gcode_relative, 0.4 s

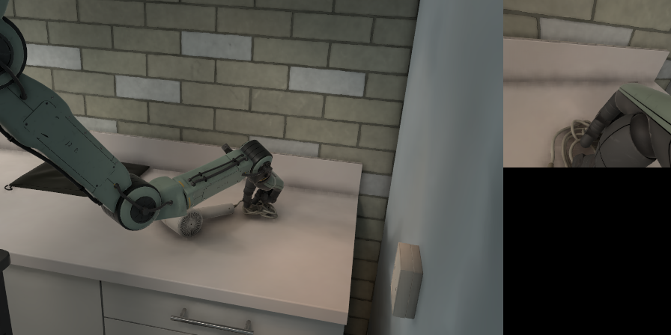R 723 -303 32, 22 36 -91, 86 -51 0, 3, tips 20 40 149, 21 72 150, 8 52 89, -13 48 79. Camera -589 -576 671, 91 19 -37, 23 -97 4

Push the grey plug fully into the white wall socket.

G91 G1 X0.7 Y0.5 Z-2.2 A0.0 B0.0 C0.0 S0.0
M100 (thumb) 0.5 6.9 -1.8
M100 (index) 1.2 -6.0 -1.8
M100 (middle) 0.1 -0.3 -3.0
M100 (ring) 0.2 0.0 -4.6
